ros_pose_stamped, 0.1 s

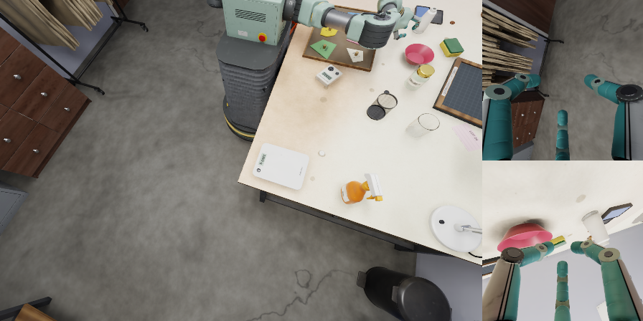R 206 -719 858, 40 -67 -63, 73 -18 66, 30, tips 0 -23 146, 20 11 146, -20 11 146. L 343 568 889, 28 74 -61, 70 -59 -40, 73, tips 0 45 146, 39 -22 146, -39 -22 146. Base. Camera -946 -336 1625, 30 19 -94, 35 -93 -8
right_pose: {position: {x: 0.2065, y: -0.7189, z: 0.8580}, orientation: {x: 0.770, y: 0.471, z: -0.004, w: 0.431}}
right_gripper: {position: 0.0296}
right_thumb: {thumb_x: 0.0000, thumb_y: -0.0232, thumb_z: 0.1462}
right_index: {index_x: 0.0197, index_y: 0.0111, index_z: 0.1465}
right_middle: {middle_x: -0.0197, middle_y: 0.0111, middle_z: 0.1465}
left_pose: {position: {x: 0.3432, y: 0.5682, z: 0.8886}, orientation: {x: -0.846, y: -0.302, z: -0.283, w: 0.336}}
left_gripper: {position: 0.0732}
left_thumb: {thumb_x: 0.0000, thumb_y: 0.0445, thumb_z: 0.1465}
left_index: {index_x: 0.0389, index_y: -0.0222, index_z: 0.1465}
left_middle: {middle_x: -0.0386, middle_y: -0.0223, middle_z: 0.1464}
base: {forward: 0.0000, left: 0.0000, turn_left: 0.000}

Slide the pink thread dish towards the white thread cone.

right_pose: {position: {x: 0.1671, y: -0.7280, z: 0.8325}, orientation: {x: 0.770, y: 0.502, z: -0.098, w: 0.381}}
right_gripper: {position: 0.0298}
right_thumb: {thumb_x: 0.0000, thumb_y: -0.0233, thumb_z: 0.1462}
right_index: {index_x: 0.0200, index_y: 0.0111, index_z: 0.1466}
right_middle: {middle_x: -0.0199, middle_y: 0.0111, middle_z: 0.1466}
left_pose: {position: {x: 0.3433, y: 0.5683, z: 0.8889}, orientation: {x: -0.846, y: -0.302, z: -0.284, w: 0.336}}
left_gripper: {position: 0.0735}
left_thumb: {thumb_x: 0.0000, thumb_y: 0.0437, thumb_z: 0.1462}
left_index: {index_x: 0.0392, index_y: -0.0223, index_z: 0.1465}
left_middle: {middle_x: -0.0388, middle_y: -0.0225, middle_z: 0.1464}
base: {forward: 0.0001, left: -0.0001, turn_left: 0.000}
